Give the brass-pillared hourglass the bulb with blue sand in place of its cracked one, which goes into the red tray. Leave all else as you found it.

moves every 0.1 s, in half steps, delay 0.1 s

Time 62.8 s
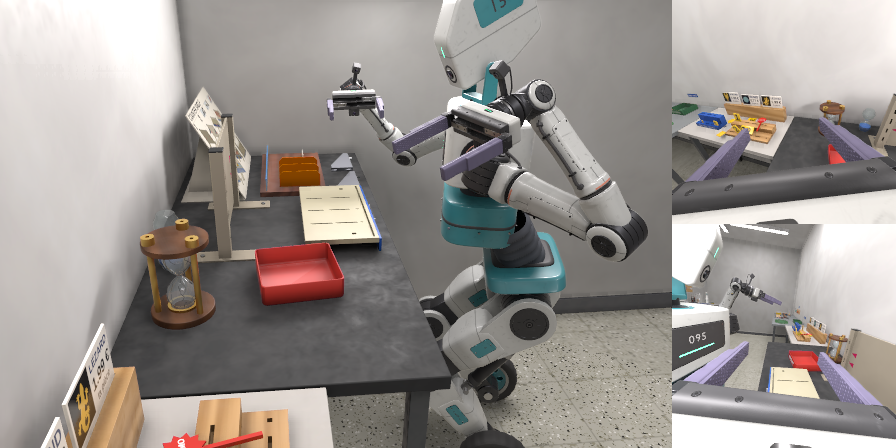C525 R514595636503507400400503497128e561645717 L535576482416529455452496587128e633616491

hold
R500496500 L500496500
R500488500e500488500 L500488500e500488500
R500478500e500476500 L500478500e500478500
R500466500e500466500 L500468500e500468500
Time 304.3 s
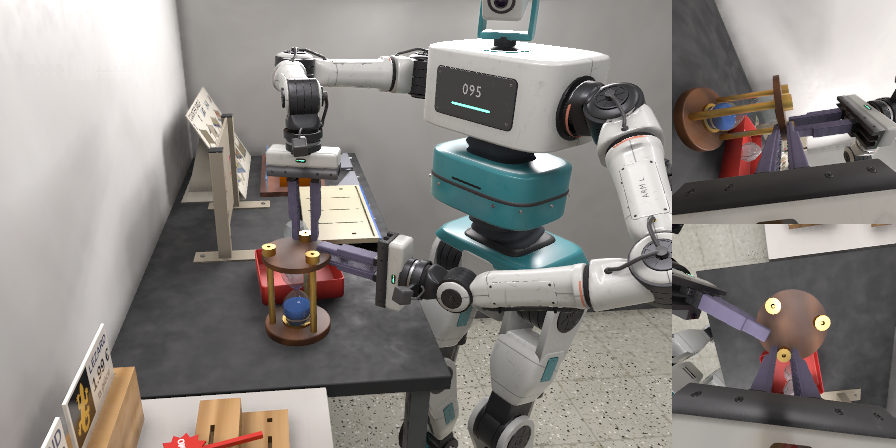C525 R485619493500600500403500526024e477554568 L492622485414499551501400500010e613595419

R500500502500610500500
R500500502500610500500
R500500502500610500500
R500500502500610500500
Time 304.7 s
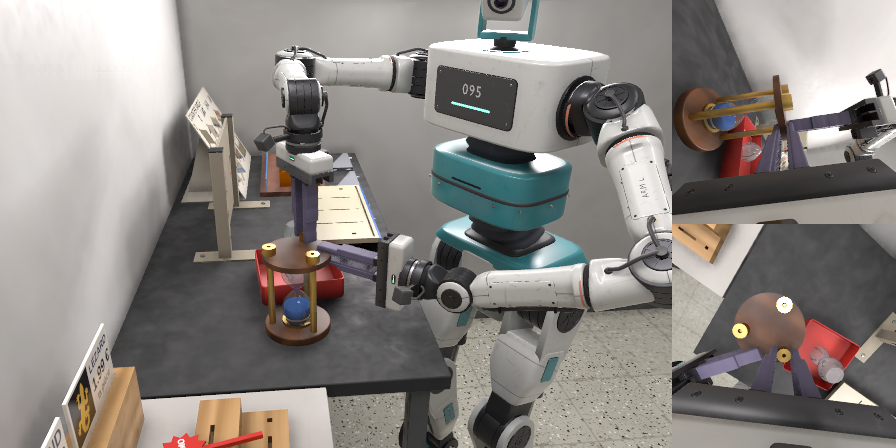C525 R485619493500600500454500589024e477553568 L492622485414499551501400500010e613595419

R500500502500610500500
R500500500500610500500e502488498
R500500500500610500500
R500500500500610500500
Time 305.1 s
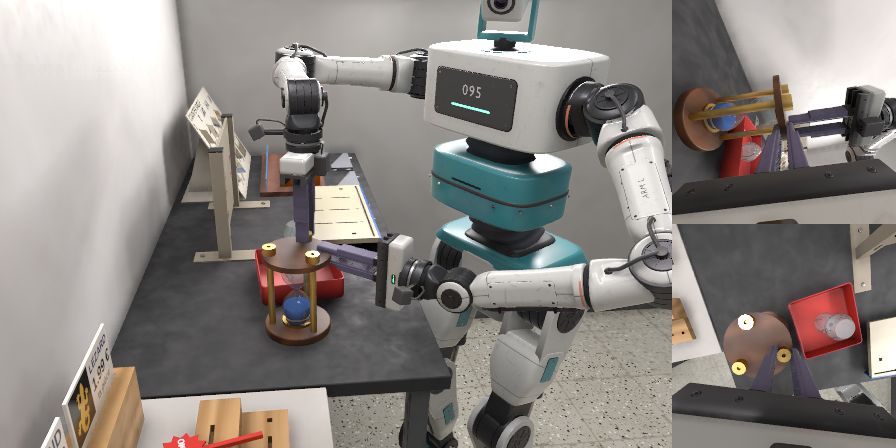C525 R485619493500600500535500594024e477552568 L492622485414499551501400500010e613595419

R500500500500610500500
R500500500500602500510
R500500500500562500500
R500500500500522500500
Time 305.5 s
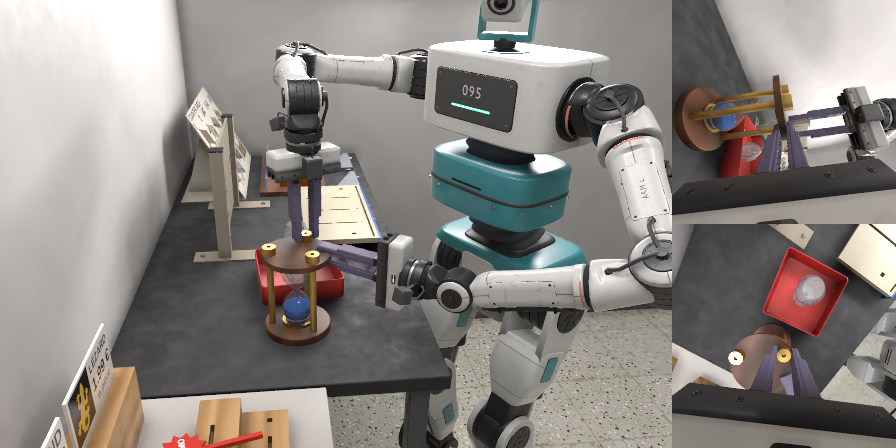C525 R485619493500600500590500543025e477551568 L492622485414499551501400500010e613595419

hold
hold
hold
R500500500500454500500
R500500500500410500500
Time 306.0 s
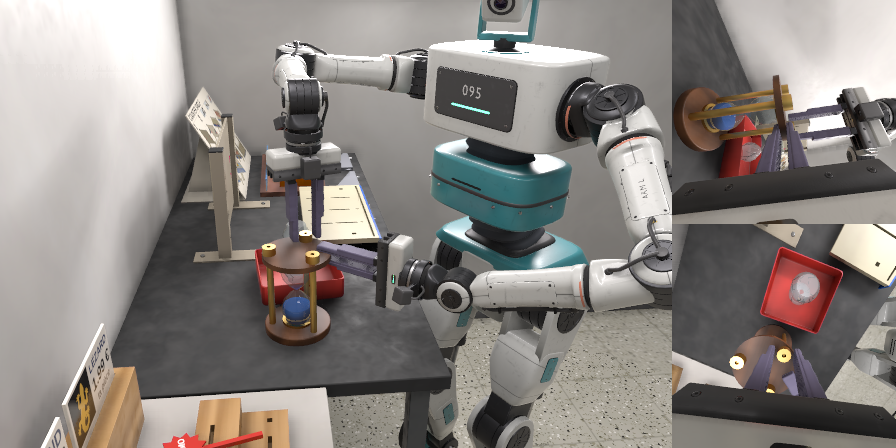C525 R485619493500600500592500540034e477550568 L492622485414499551501400500010e613595419

R500500500500394500500
R500500500500392500500
R500500500500392500500
R500500500500394500500
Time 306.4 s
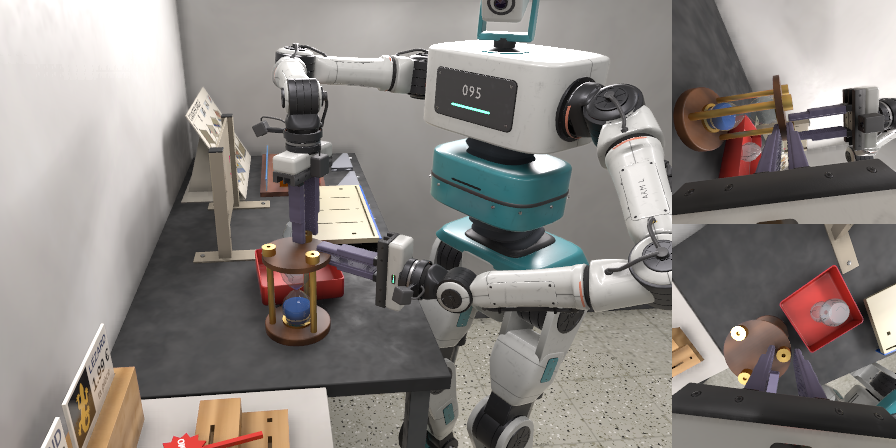C525 R485619493500600500541500591034e477552568 L492622485414499551501400500010e613595419

R500500500500394500500
R500500500500392500500
R500500498500392500500
R500500498500392500500
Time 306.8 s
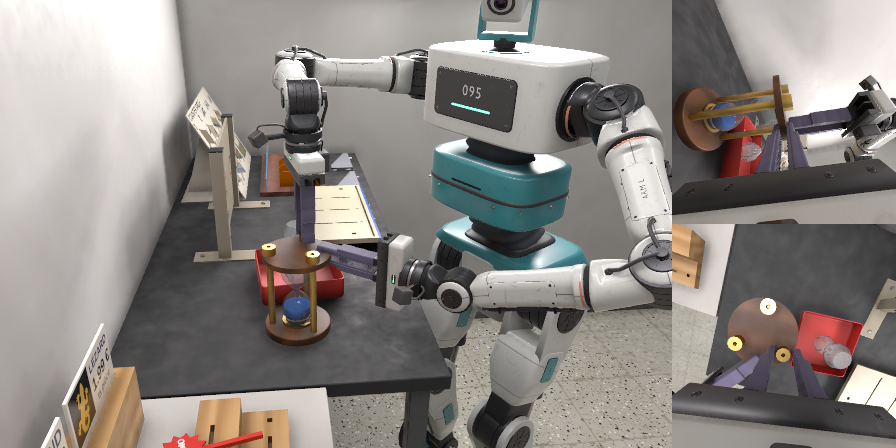C525 R485619493500600500462500592034e477553568 L492622485414499550501400500010e613595419

R500500500500392500500e500498500
R500500500500394500500
R500500500500394500500
R500500500500392500500
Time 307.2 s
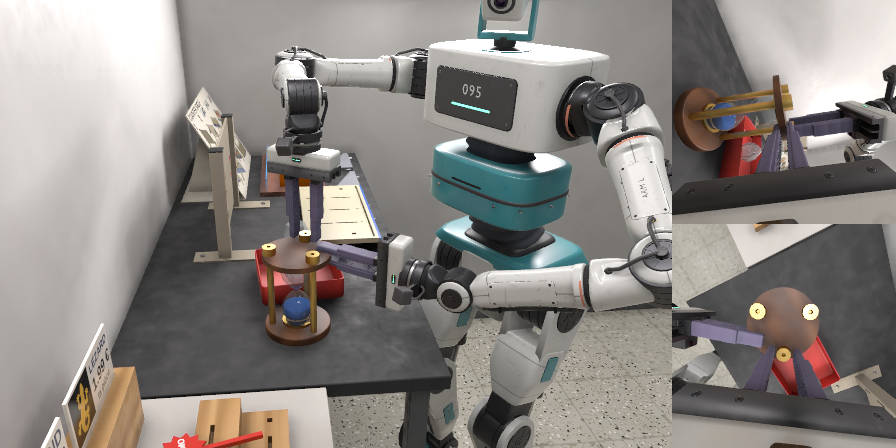C525 R485619493500600500407500536034e477553568 L492622485414499550501400500010e613595419

R500500500500392500500
R500500500500394500500
R500500500500394500500
R500500500500392500500
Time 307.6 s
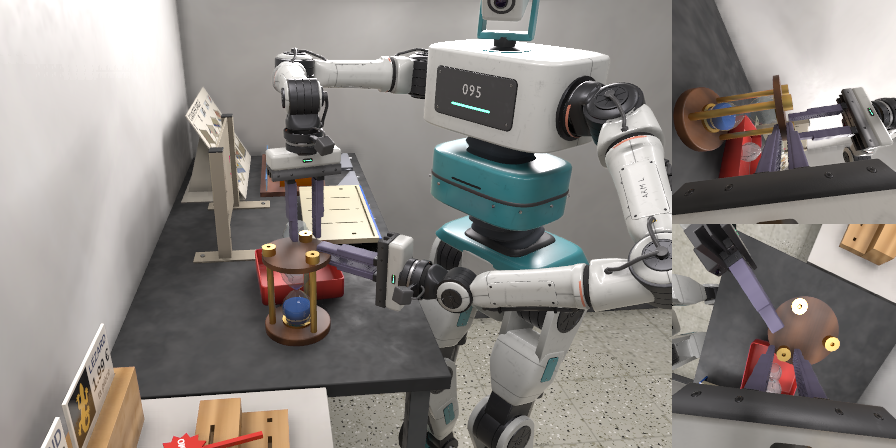C525 R485619493500600500410500457034e477554568 L492622485414499550501400500010e613595419

R500500500500392498500
R500500500500394500500
R500500500500394500500
R500500500500392500500
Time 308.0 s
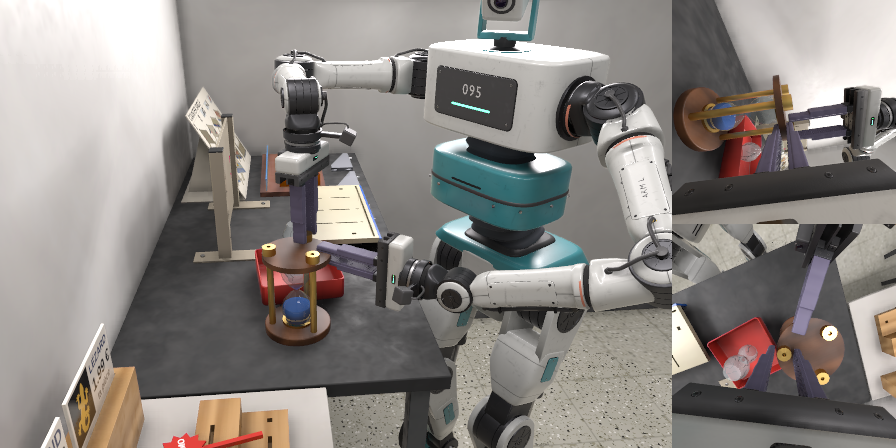C525 R485619493500600500469500405034e477555568 L492622485414499550501400500010e613595419

R500500500500392500500
R500500500500392500500
R500500500500394500500e500496500
R500500500500396500500
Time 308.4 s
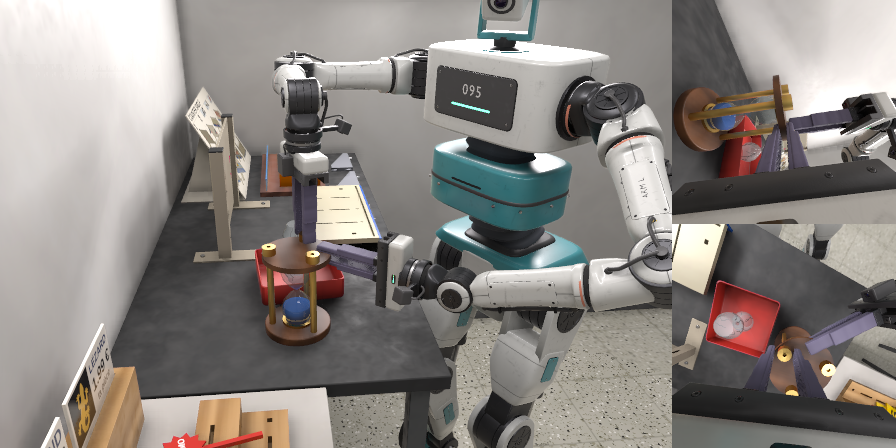C525 R485619493500600500549500413034e477556568 L492622485414499550501400500010e613595419

R500500500500410500500
R500500500500432500500
R500500500500462500500
hold
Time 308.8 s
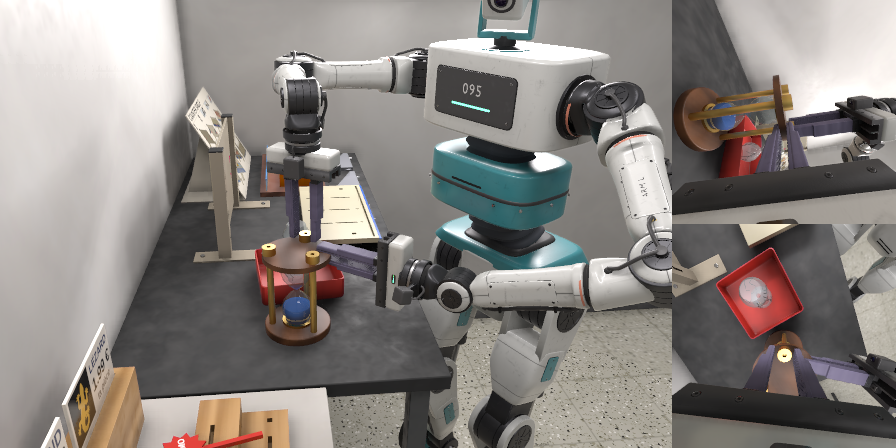C525 R485619493500600500592500461034e476556568 L492622485414499550501400500010e613595419

hold
R500500500500500500466
hold
hold
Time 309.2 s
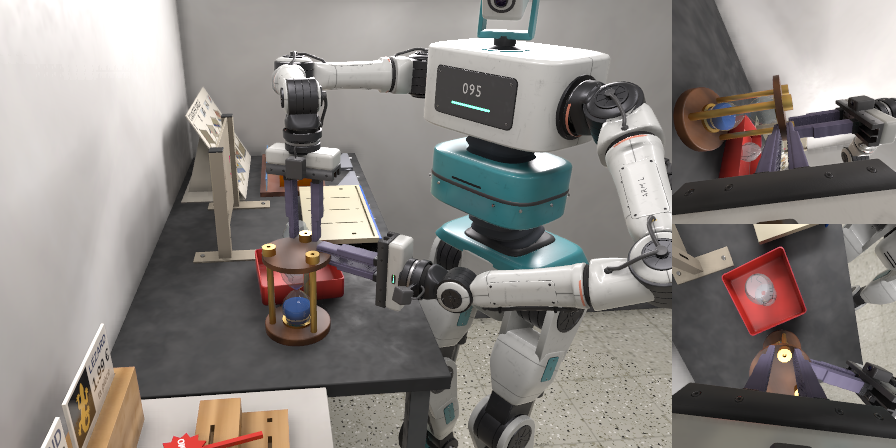C525 R485619493500600500594500467034e476556568 L492622485414499550501400500010e613595419

hold
hold
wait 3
R498500500500546502500
R498500500502592502500
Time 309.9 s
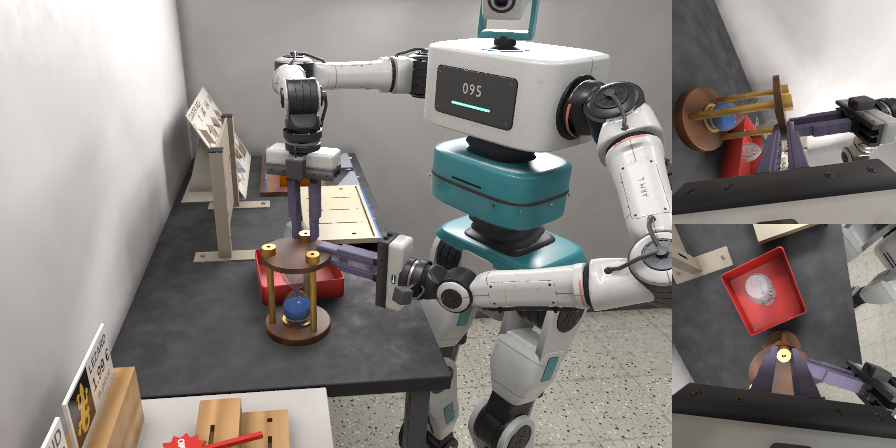C525 R485619493501600500594499467024e476556568 L492622485414499550501400500010e613595419

R498500500502606502500
R498500500502606502500
R498500500502608500500
R498500500502608500500e502488496
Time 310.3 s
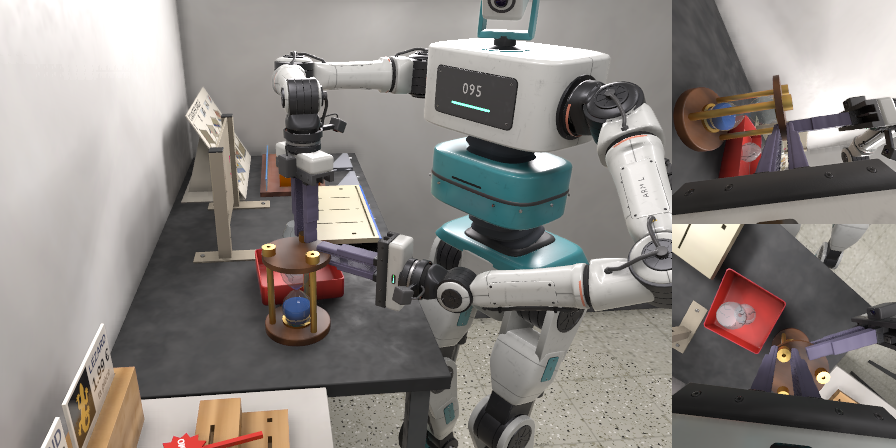C525 R486619493500600499547499412024e476556568 L492622485414499550501400500010e613595420

R498500502502608500500
R498500502502608500500
R498500502502608500500
R498500502502606500500
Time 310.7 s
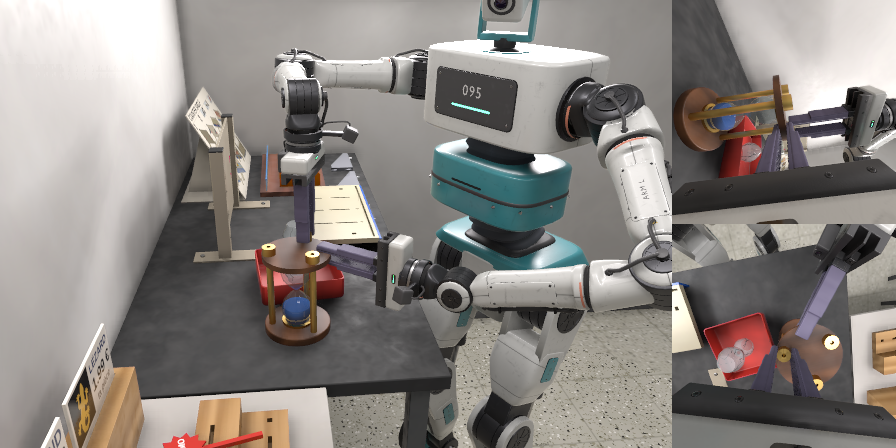C525 R485619493500600499468499405024e477555568 L492622485413499550501400500010e614596420

R500500502502606500500
R500500502502608500500
R500500502502608498500
R500500502502608498500
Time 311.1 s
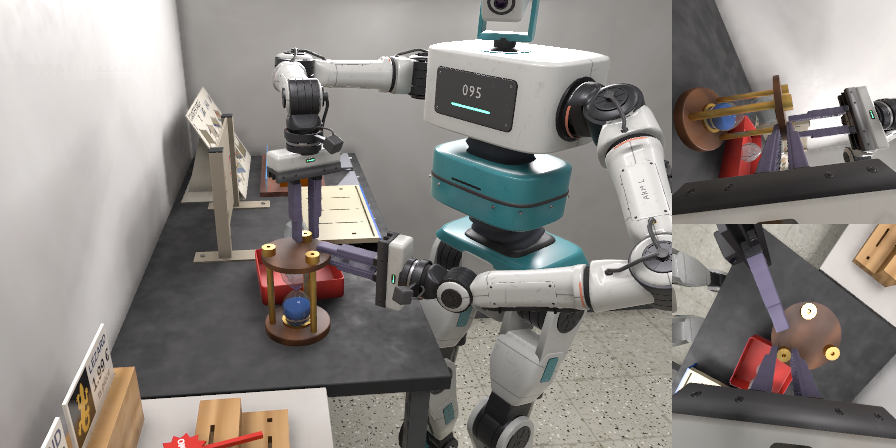C525 R485619493499600499409499458024e477554568 L492622485413499550501400500010e614596419

R500500502502608498500
R500500502502608498500
R500500502500606498500
R500500502500606498500
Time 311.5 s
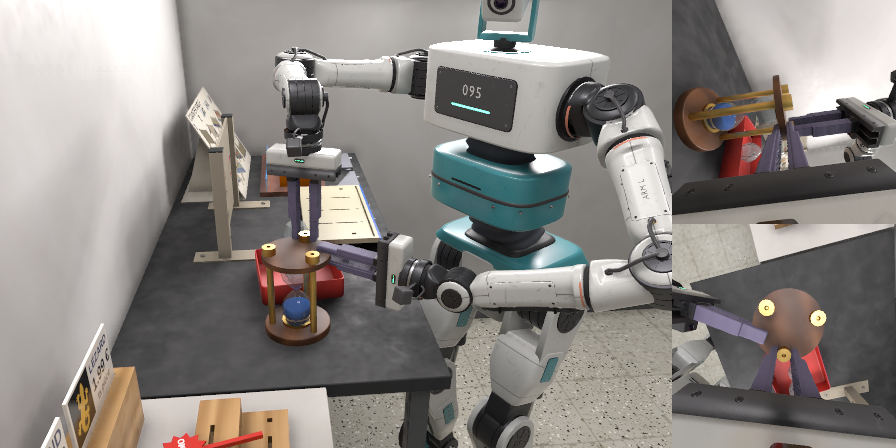C525 R485619493499600500407499537024e477554568 L492622485414499550501400500010e613596419

R500500502500608498500
R500500502500604498500
R502500502500578498500
R502500502500552498500e500490502
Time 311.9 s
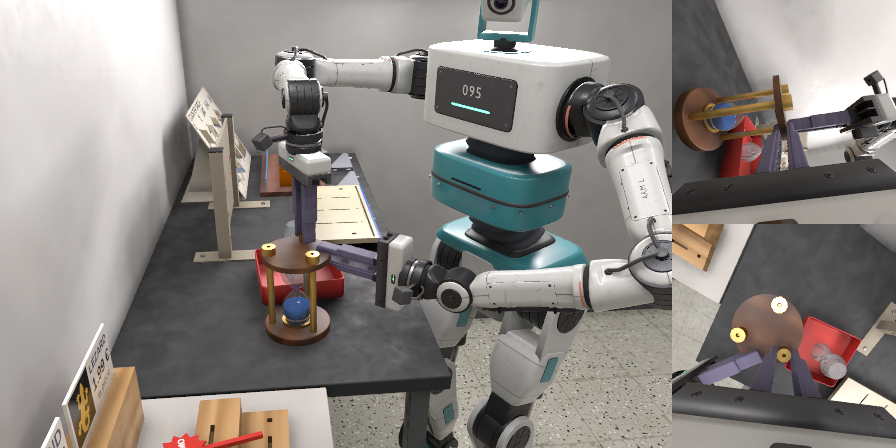C525 R485619493500600500461500592024e477553568 L492622485414499551501400500010e613595419

R500500500500540498500
R500500500500488500500e500506498 L500500500
hold
hold
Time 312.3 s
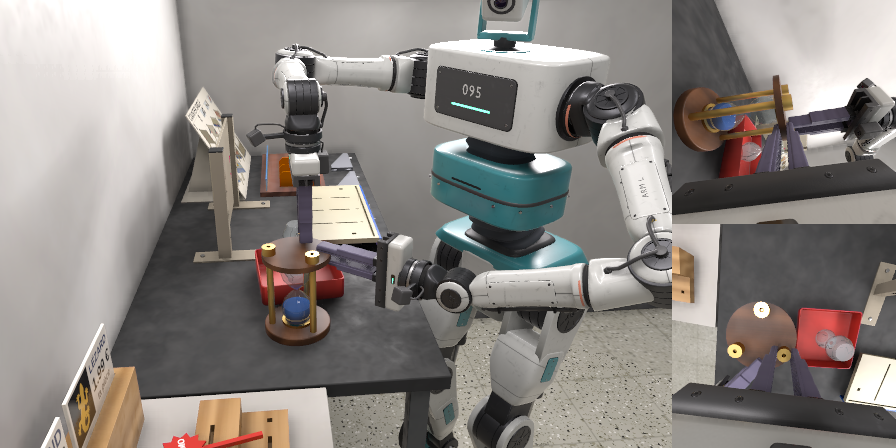C525 R485619493500600500481500598024e477553568 L492622485414499551501400500010e613595419

hold
hold
R500500500500510500500
R500500500500522500500
R500500500500524500500
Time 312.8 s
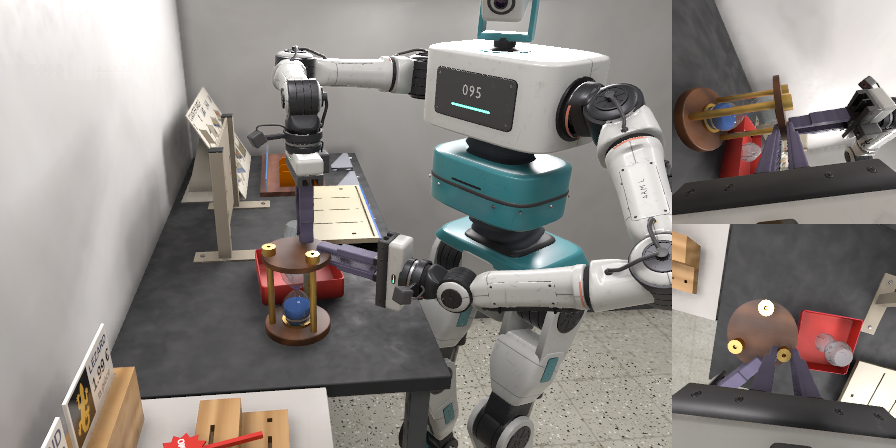C525 R485619493500600500478500598024e477553568 L492622485414499551501400500010e613595419

R500500500500520500500 L500500500500500502500
R500500500500512500500
hold
hold
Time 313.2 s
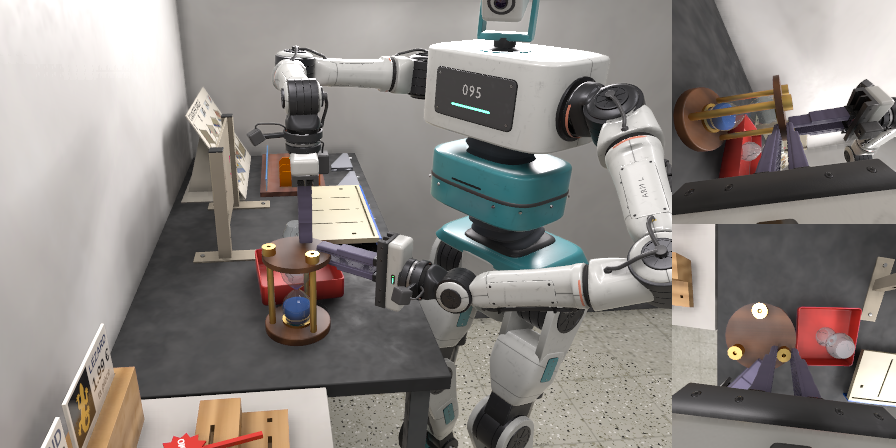C525 R485619493500600500491500600024e477553568 L492622485414499551501400500010e613595419

R500500500500502500510
hold
hold
hold
hold
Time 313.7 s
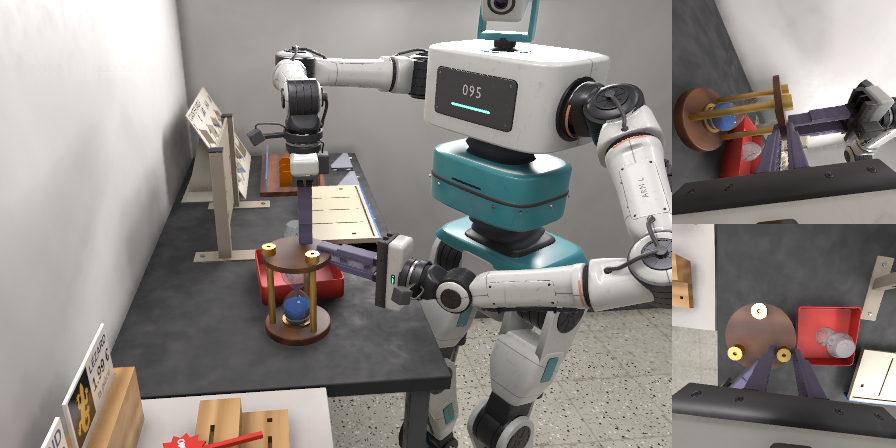C525 R485619493500600500492500600034e477553568 L492622485414499551501400500010e613595419

hold
R500490500
R500476500
R500456500
R504442506500500502500
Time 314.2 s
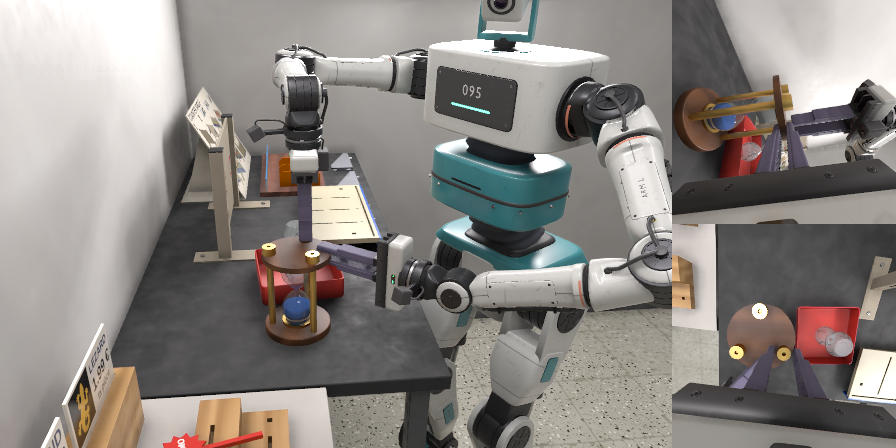C525 R485617493500600500492500600034e477552568 L492622485414499551501400500010e613595419

R515436521496500504500
R528440540490500507500 L500498500
R539454558488500507500 L500488500
R546468568486500509500 L498474500
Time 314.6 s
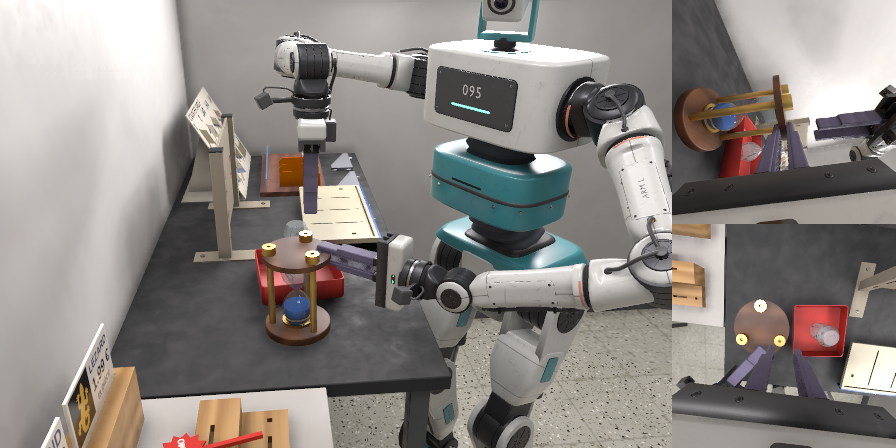C525 R489604498497600496492503600034e476546573 L492622485414499551501400500010e613595419

R550474571485500511500 L488454497500498502500
R550474571486500509500 L474440495
R546478564488500507500 L443454489500494508500
R539484554490500507500 L415474483500490506500
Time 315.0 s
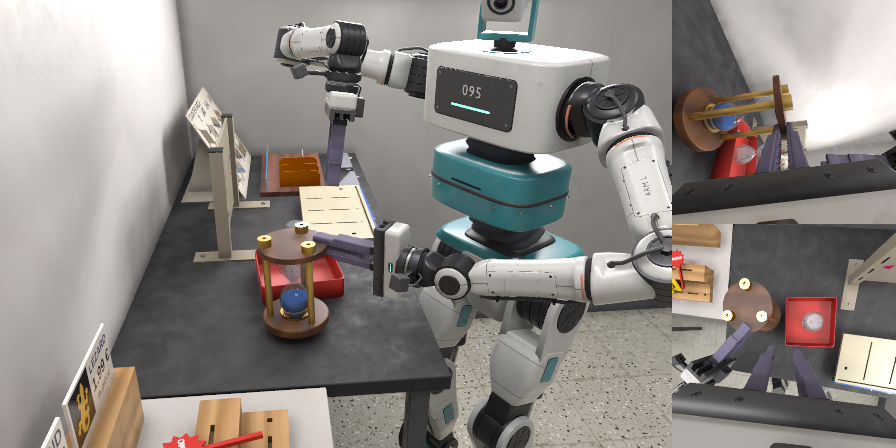C525 R499597513489598485492514599034e476543590 L490615484413502550499400501010e613593418

R528490538492500504500 L401488483500488504500
R517492523496500502500 L397490492500488506500
R509496512 L398492510500488506500
L401492528500486504500
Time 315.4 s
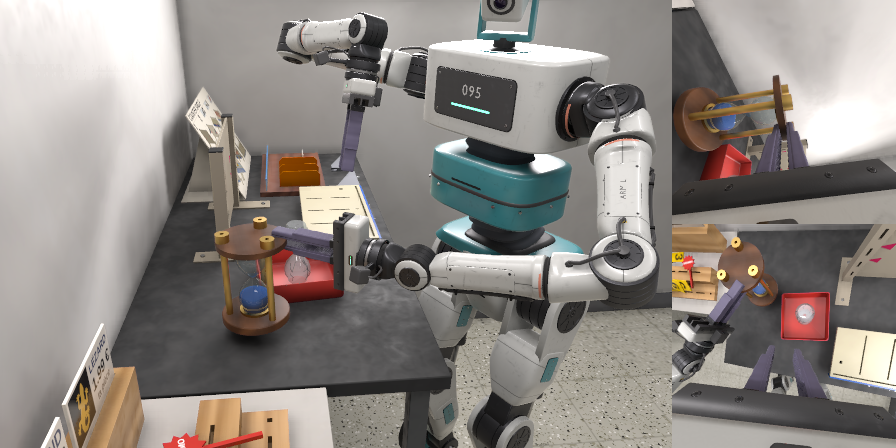C525 R505594521484596479491520598034e477542599 L469613482410500543500400500010e598598424

L408492543500486504500
L415494553502488504500e438568614
L417492557502488504500
L419494555500488504500
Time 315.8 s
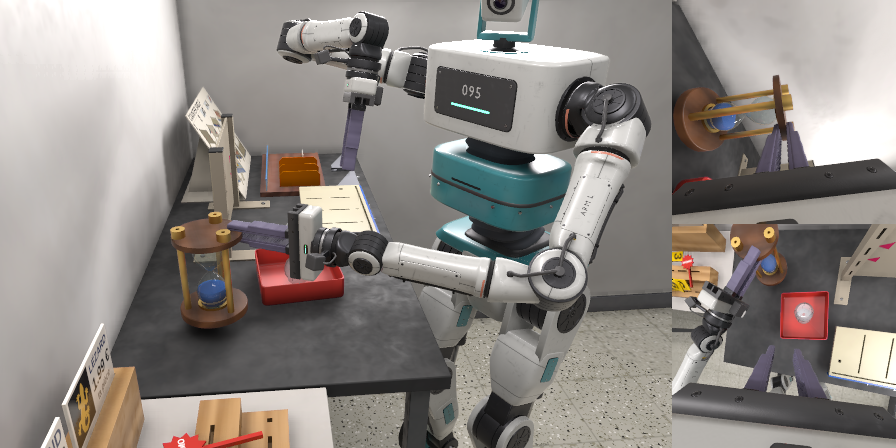C525 R505594522485597479491520598034e477541599 L448613490406501534500400500010e584614445

L431506550500490504500
L448518541500494504500
L473528522
R502500500 L492528506
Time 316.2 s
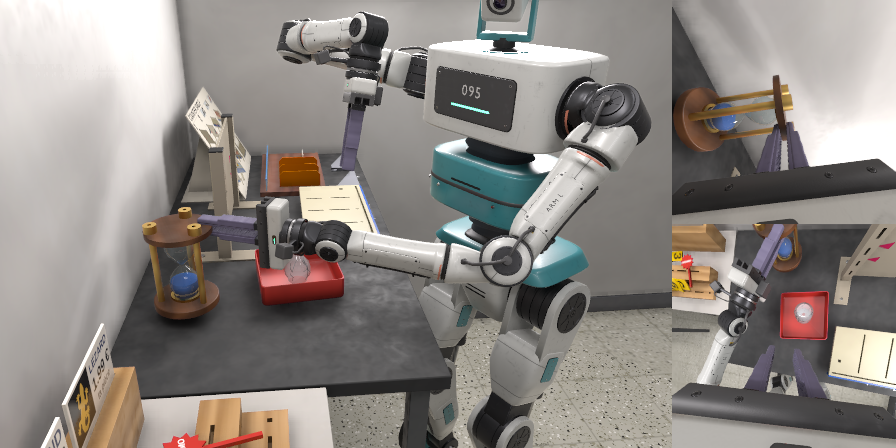C525 R505594522485597479491520598034e477542599 L433616500404500527500400499010e571615465

L500524502
L502510502498498504500
L502504502
L502500502
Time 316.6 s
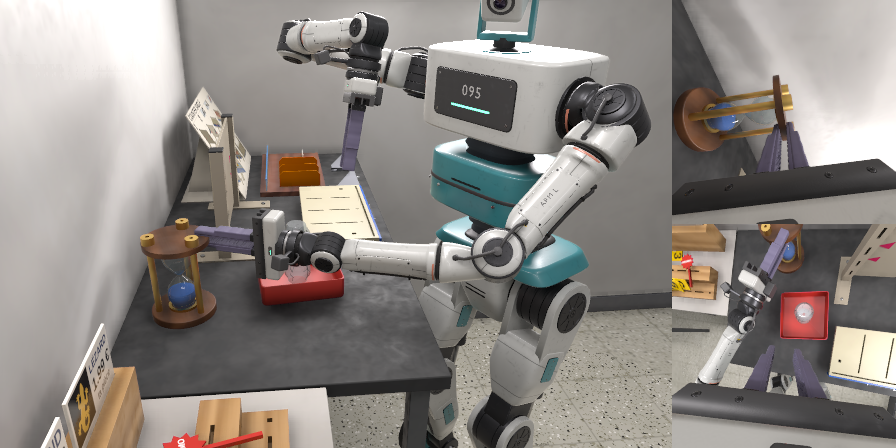C525 R505594522485597479491520598034e477542599 L432622500404500527500400500010e569613464

hold
hold
L502502502500502500530
hold
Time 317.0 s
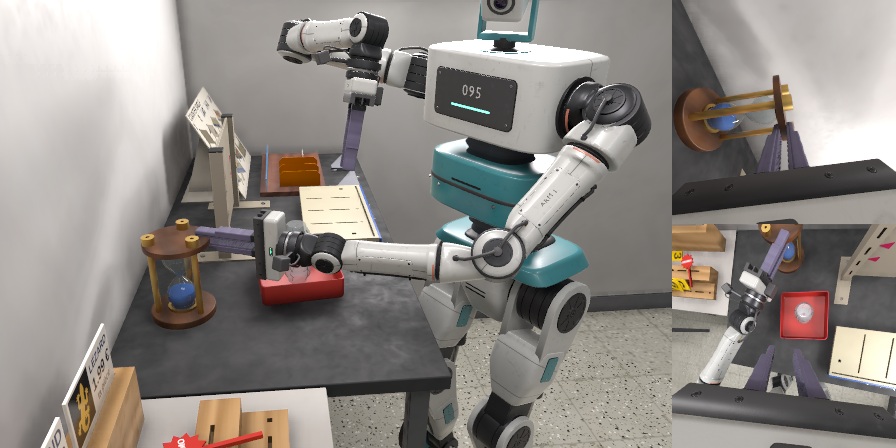C525 R506594522485597479491520598034e477542599 L432622501404500526500400500010e569613464

hold
hold
L500500500500500500500
hold
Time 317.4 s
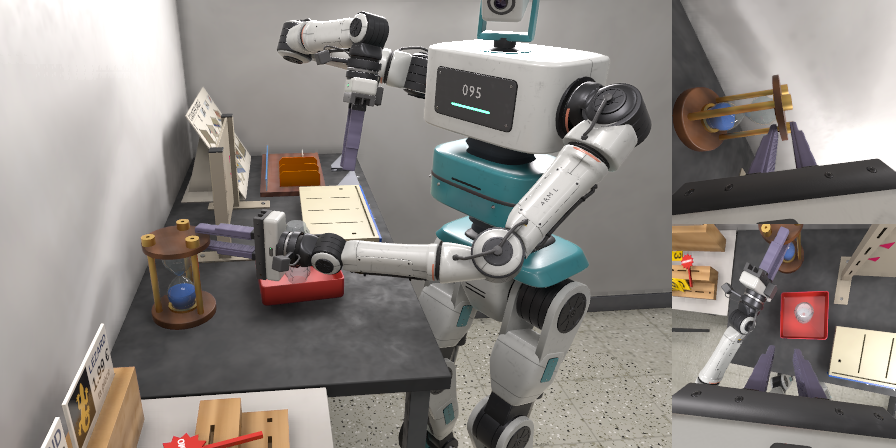C525 R506594522485597479491520598034e477542599 L432622501404499527501400500034e569613464

hold
hold
L500502500
hold
hold
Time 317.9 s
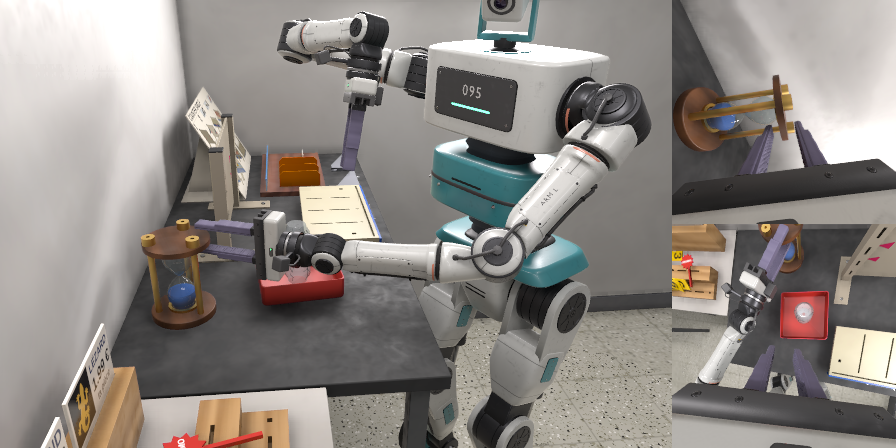C525 R506594522485597479491520598034e477542599 L432622501404500527501400500040e569613464

hold
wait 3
L510498499
L524496497
L545492489
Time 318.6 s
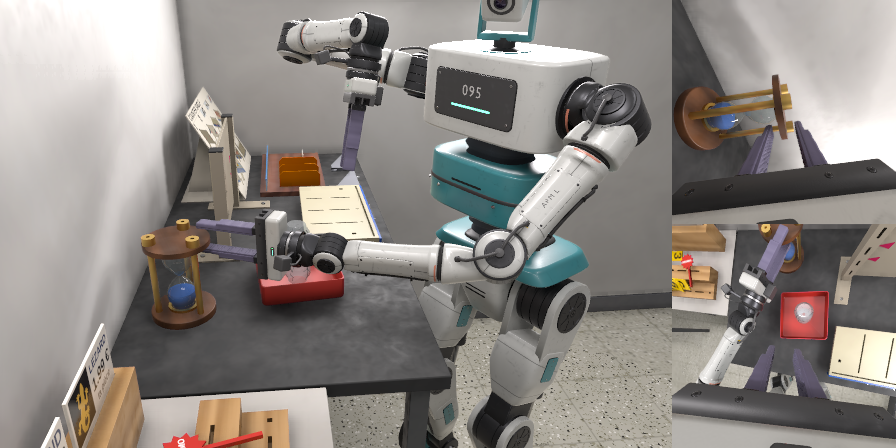C525 R506594522485597479491520598034e477542599 L433622501404500527500400500040e570614464

L563482484500500500510
L569478482e572548502
L567478482e566534496
L549482487500500502500
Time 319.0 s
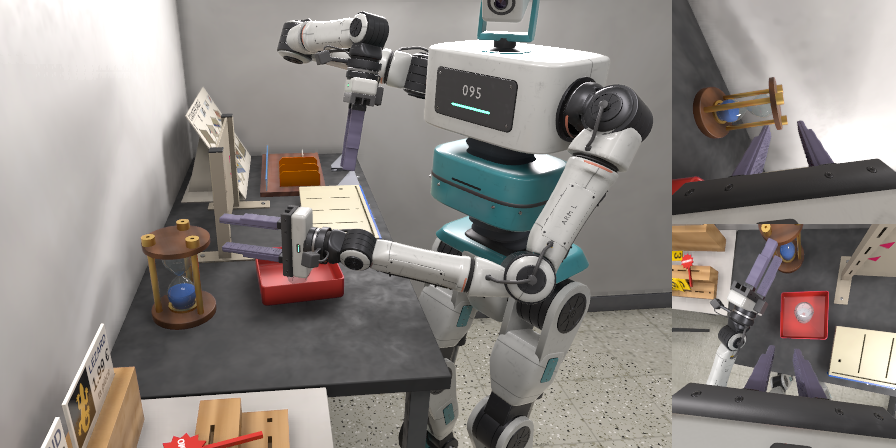C525 R506594522485597479491520598034e477542599 L447618497404500527500400501050e584624465

L530490494
L512496499
hold
L500500500
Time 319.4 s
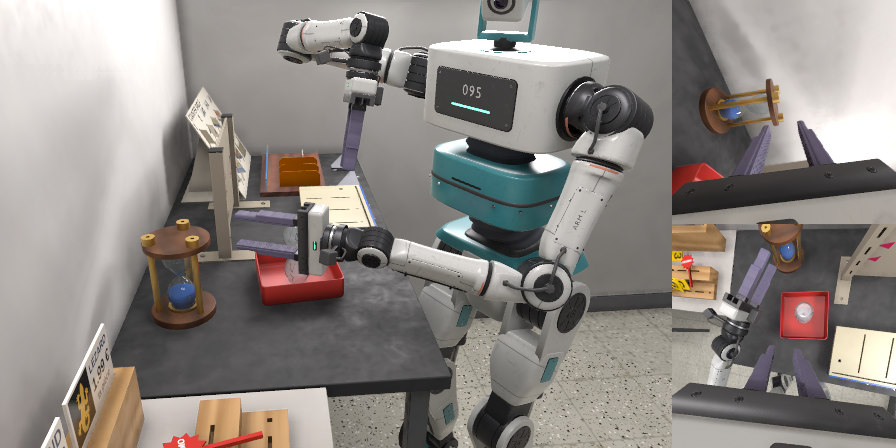C525 R506594522485597479491520598034e477542599 L453616496404499527501400501050e591627465

hold
hold
hold
hold
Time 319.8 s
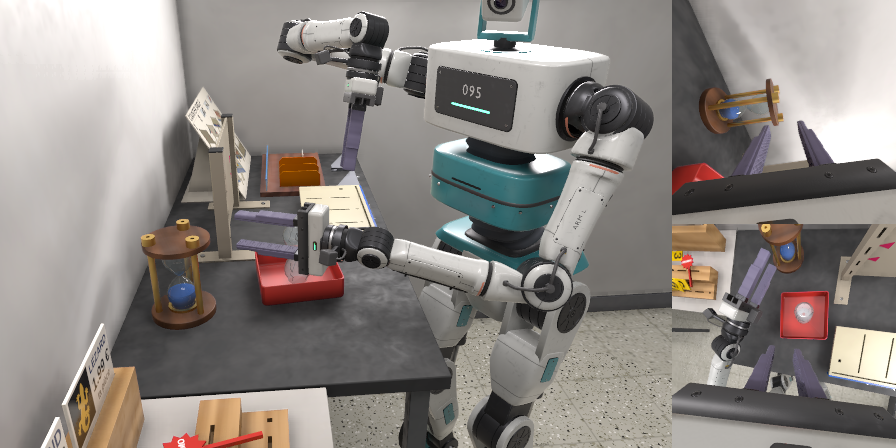C525 R506594522485597479491520598034e477542599 L453616496404499527501400501050e591627465

hold
hold
hold
hold
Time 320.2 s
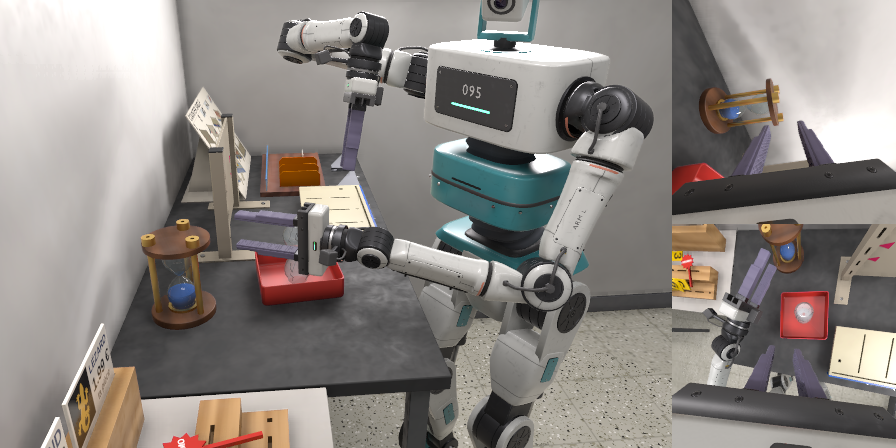C525 R506594522485597479491520598034e477542599 L453616496404499527501400501050e591627465

done
